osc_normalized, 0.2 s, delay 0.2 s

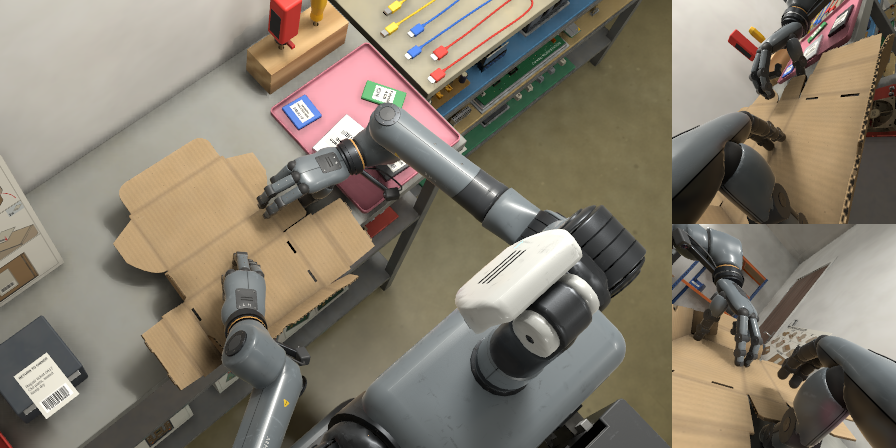R 499 -107 42, 18 67 -72, 18 69 70, 56, tips 17 10 124, 27 83 125, 6 83 125, -13 40 67. L 420 46 22, 28 0 -96, -72 66 -21, 96, tips 16 13 122, 29 -106 123, 6 -108 124, -13 -40 67. Camera 49 386 1544, 22 -33 -92, -66 -74 11

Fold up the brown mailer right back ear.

[0.033, 0.055, 0.086, -0.105, 0.042, -0.014, -0.15, 0.000, 0.000, 0.000, 0.000, 0.000, 0.000, 0.000, 0.000, 0.000, 0.000, 0.000, 0.000, 0.017, 0.001, -0.039, 0.005, 0.195, 0.004, -1.00, 0.005, -0.009, -0.001, 0.000, 0.000, 0.000, 0.000, 0.000, 0.000, 0.000, 0.000, 0.000]
